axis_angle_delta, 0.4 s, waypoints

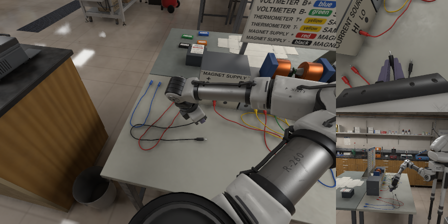R 691 -27 68, 28 -42 -86, -83 -56 0, 12. Base. Head 12 49. Camera 246 16 594, 65 14 -75, 21 -98 0

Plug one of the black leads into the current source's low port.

position: 3.4 -5.5 1.2; rotation: -0.01 0.00 1.00 30.1; gripper: 0.0
base: 0.0 0.0 0.0
head: 0.1 -0.2
